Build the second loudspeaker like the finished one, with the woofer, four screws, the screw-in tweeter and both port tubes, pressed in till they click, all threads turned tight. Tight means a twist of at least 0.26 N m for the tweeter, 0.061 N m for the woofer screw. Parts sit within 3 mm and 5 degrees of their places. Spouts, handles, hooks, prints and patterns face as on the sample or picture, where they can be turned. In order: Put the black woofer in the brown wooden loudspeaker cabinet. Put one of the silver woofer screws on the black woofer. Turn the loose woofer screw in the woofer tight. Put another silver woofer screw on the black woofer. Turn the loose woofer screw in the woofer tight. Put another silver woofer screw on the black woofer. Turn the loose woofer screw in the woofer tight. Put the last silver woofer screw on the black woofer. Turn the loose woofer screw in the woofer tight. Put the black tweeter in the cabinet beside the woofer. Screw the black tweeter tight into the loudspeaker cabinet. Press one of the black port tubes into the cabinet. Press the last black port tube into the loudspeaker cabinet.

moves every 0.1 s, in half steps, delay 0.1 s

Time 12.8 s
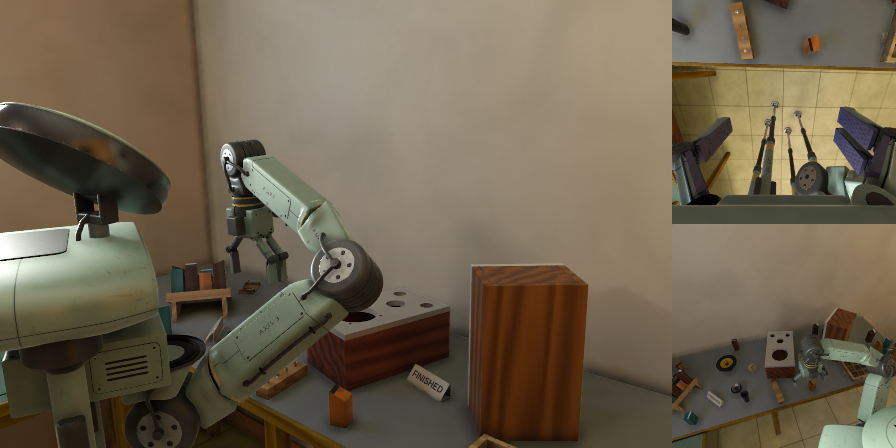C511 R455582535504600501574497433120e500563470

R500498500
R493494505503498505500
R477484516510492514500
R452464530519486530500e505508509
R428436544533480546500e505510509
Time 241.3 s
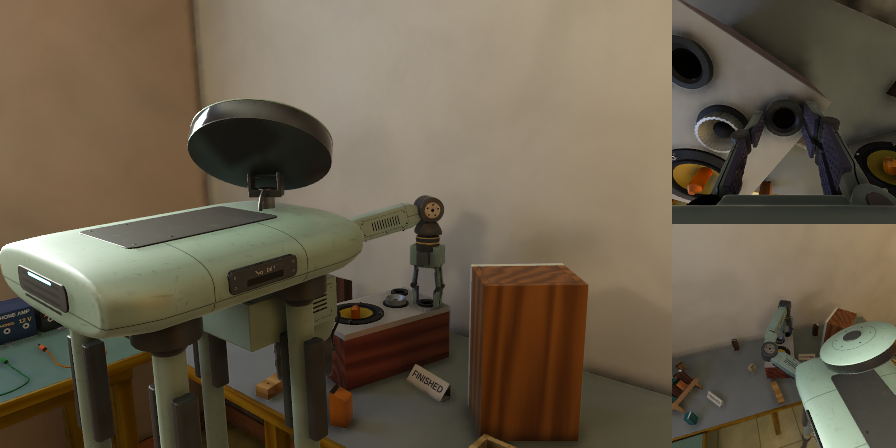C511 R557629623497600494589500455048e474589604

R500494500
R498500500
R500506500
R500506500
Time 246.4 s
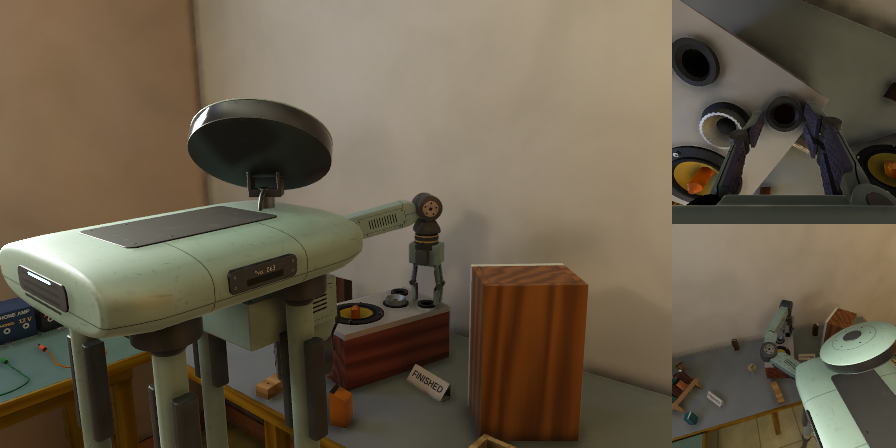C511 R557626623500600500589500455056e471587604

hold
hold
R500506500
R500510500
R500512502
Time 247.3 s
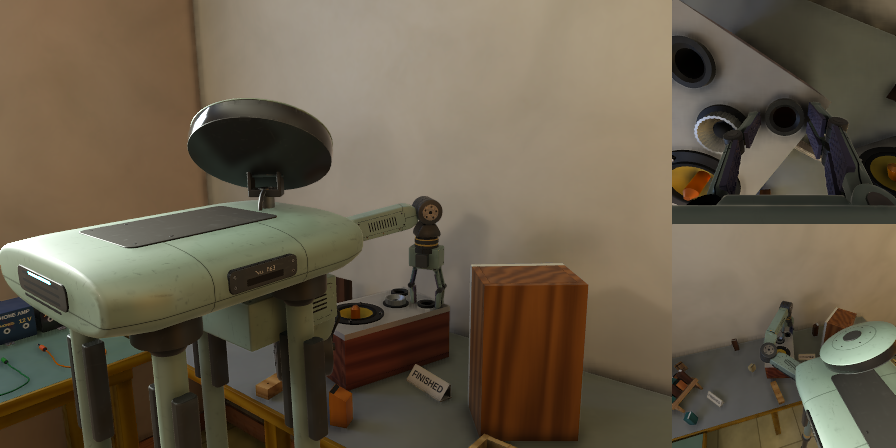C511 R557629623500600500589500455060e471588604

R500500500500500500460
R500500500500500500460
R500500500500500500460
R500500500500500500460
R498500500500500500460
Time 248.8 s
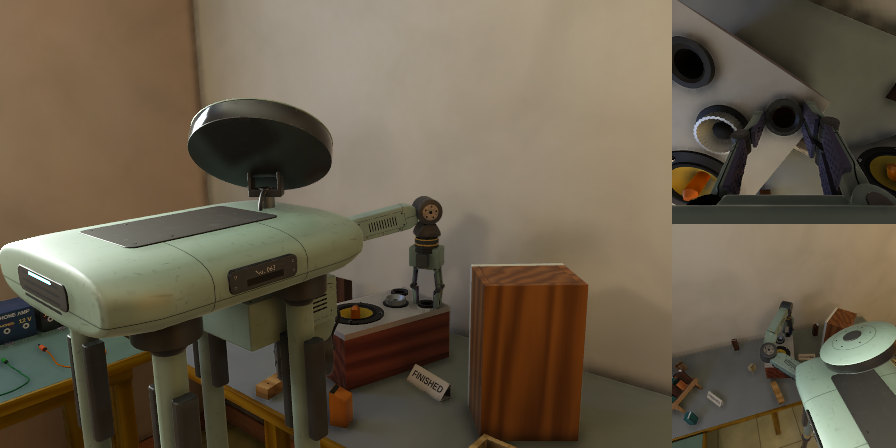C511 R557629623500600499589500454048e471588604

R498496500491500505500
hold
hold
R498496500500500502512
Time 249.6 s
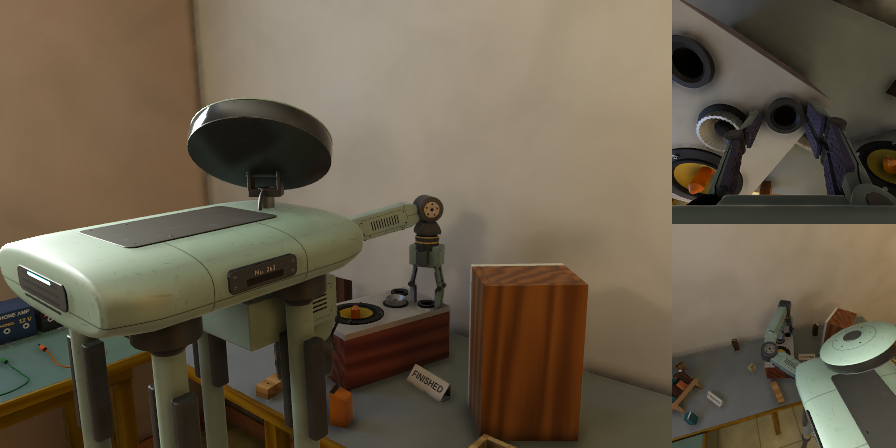C511 R556628623498600494589499454060e473588604

hold
R502504500
R502506500
R502504500
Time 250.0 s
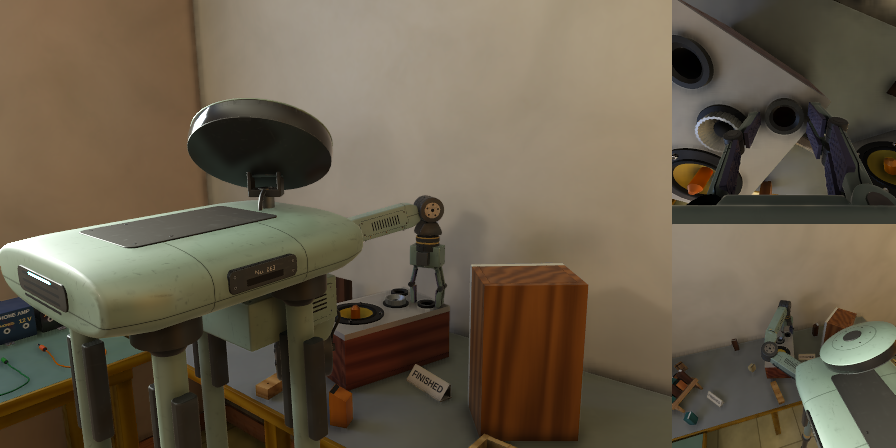C511 R557629623497600494589499454060e474588604

hold
R500500500500500500460
R500500500500500500460
R500500500500500500460
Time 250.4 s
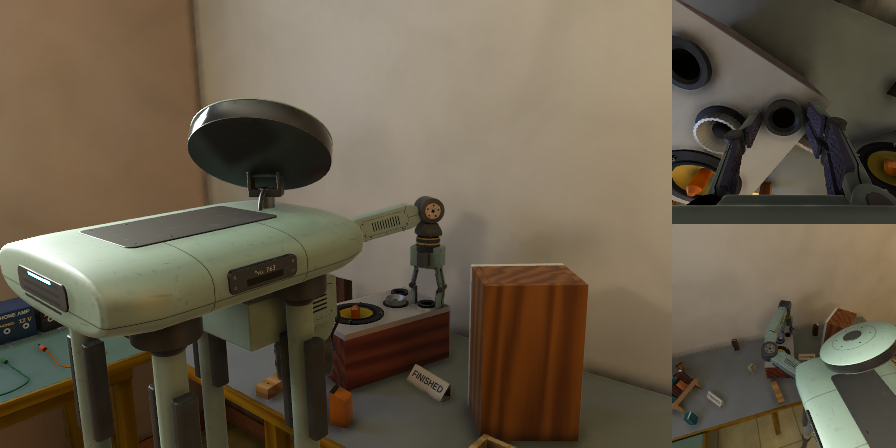C511 R557629623497600494589500454055e474589604

R500500500500500500460
R500500500500500500490
R500500500500500500490
R500500500500500500490
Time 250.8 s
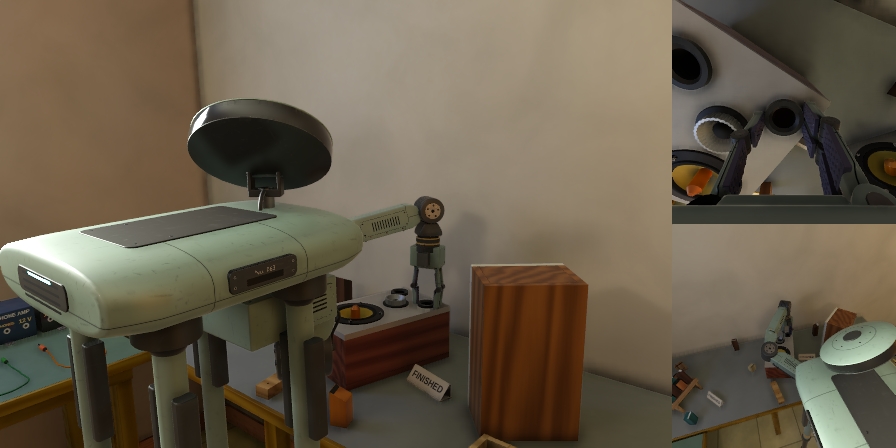C511 R557629623497600494589500454048e474589604

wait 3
R500498500
R500496500
hold
hold
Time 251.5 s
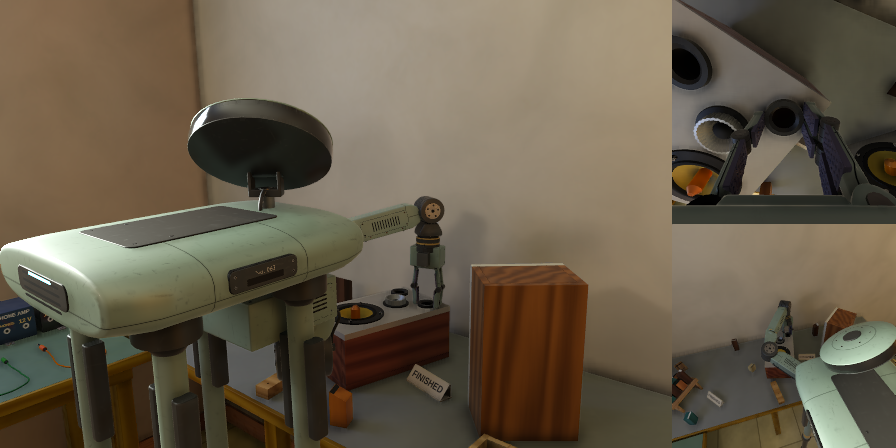C511 R557629623497600494589500454048e474589604

R500496500500500500512
hold
hold
hold
hold
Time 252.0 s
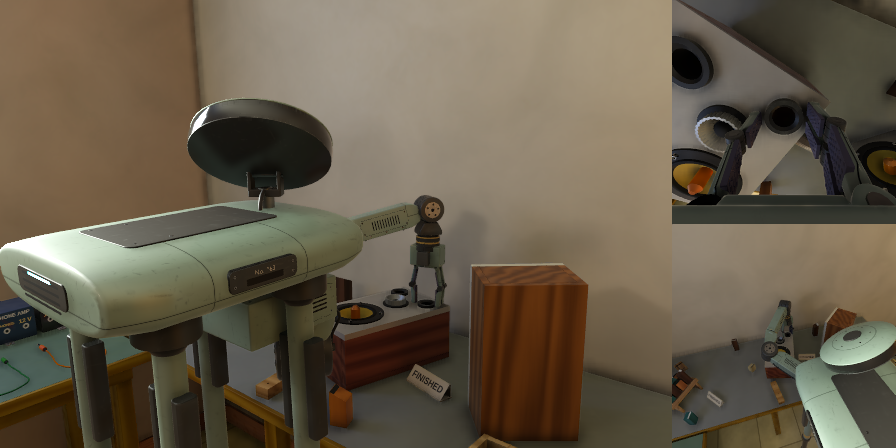C511 R557628623497600494589499454060e474588604

hold
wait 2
R500486500
R500470498
R497456493505500497500
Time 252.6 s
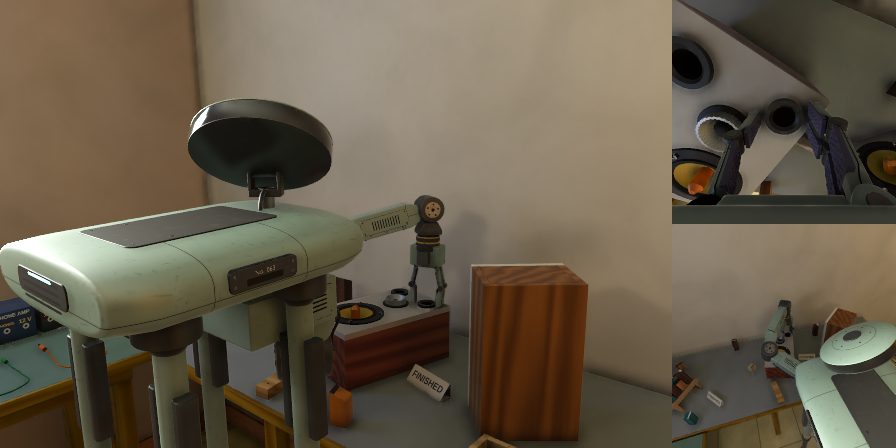C511 R557628623497600494589500454060e474588604

R492450488511500494540e481480493
R485448481516500489500
R480456476521500485500
R478462472525500482500
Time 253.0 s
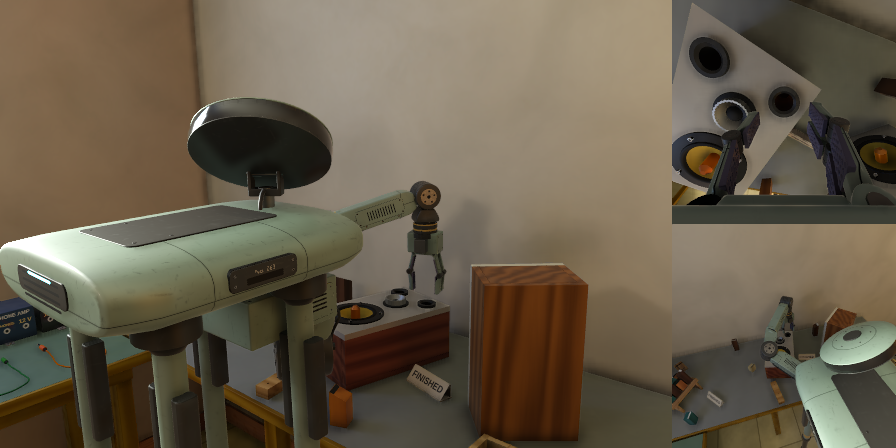C511 R555617621502600501589499454065e470583602

R477468468526500480500
R477468468526500480500
R477468470525500482500
R480472472523500484500
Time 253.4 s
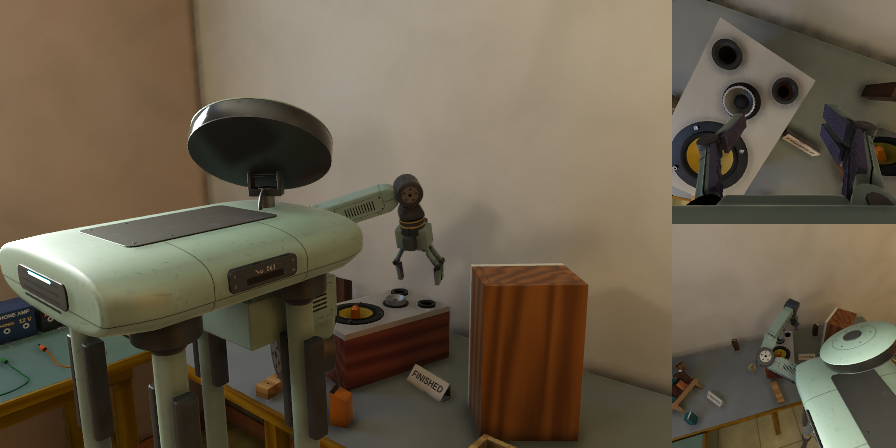C511 R550609614517596521588495454098e455580598

R482476477521500485500
R487482484514500488500
R491490490507500493500
R497496495
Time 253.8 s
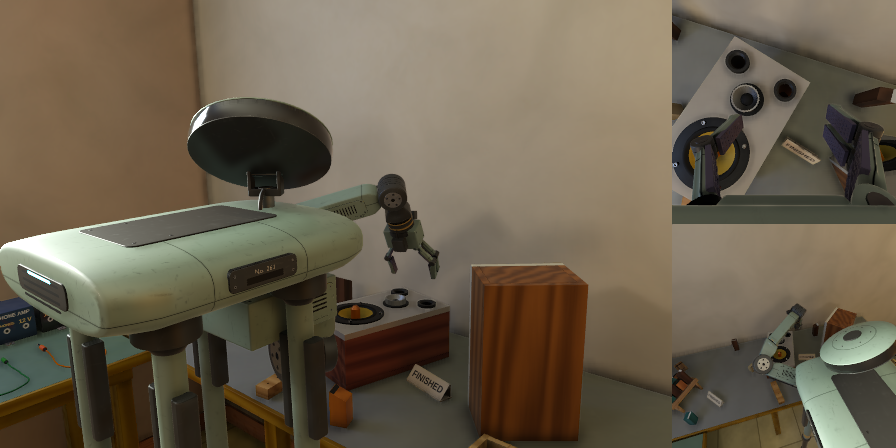C511 R546604609527589536588492453100e444579594

hold
R500500500500500500500
hold
hold
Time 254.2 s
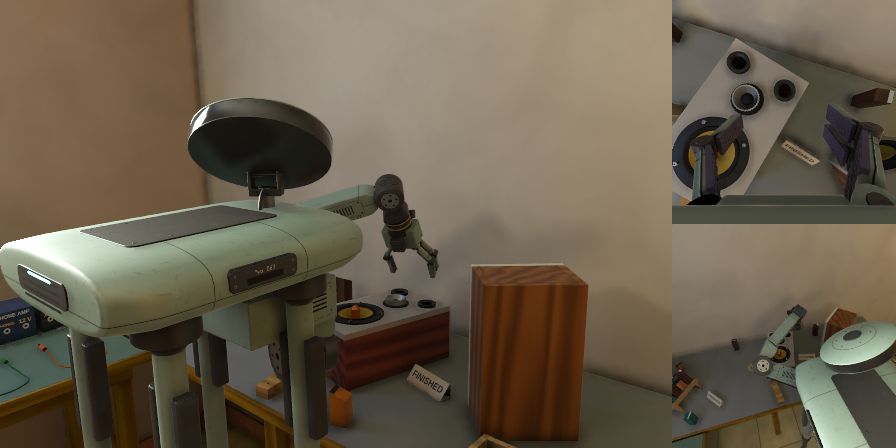C511 R546603608528588537588492453100e443579593

hold
hold
hold
hold
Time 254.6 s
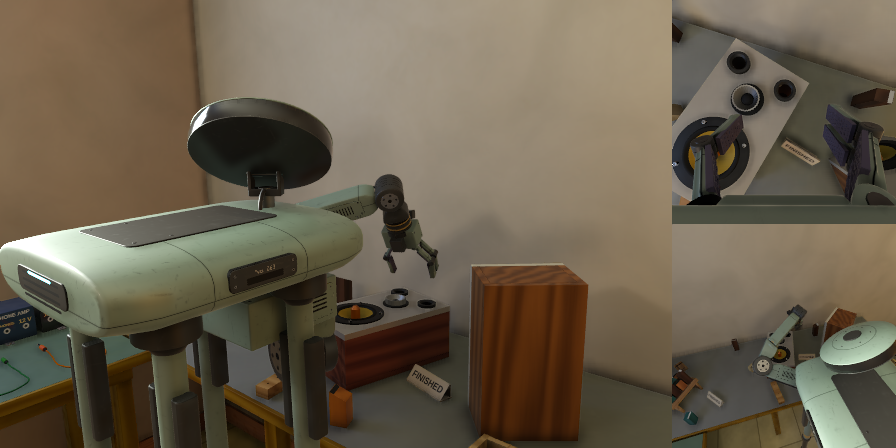C511 R546603608528588537588492453100e443579593

hold
hold
hold
hold
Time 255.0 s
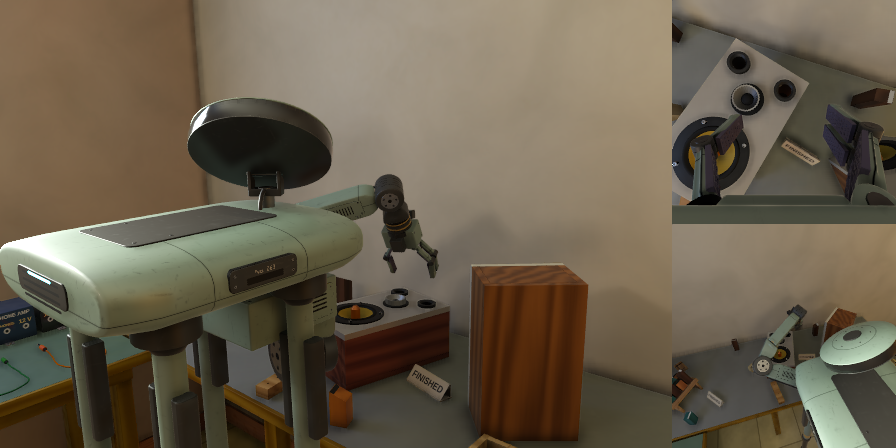C511 R546603608528588537588492453100e443579593

done
